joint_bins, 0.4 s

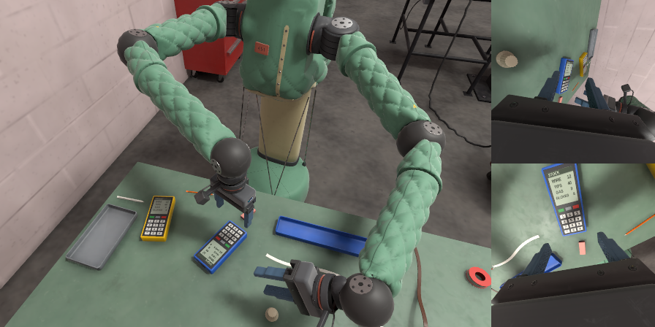R joints 100 6 -101 72 -79 83 -100, 865 174 115, 0 0 -100, -26 -97 0, 88. L joints 81 42 -77 55 140 -78 0, 1007 323 133, 3 -88 -48, -13 -48 87, 50. Torso joints 600. Camera 1252 386 761, -63 -29 -72, -42 91 0

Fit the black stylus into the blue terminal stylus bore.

done
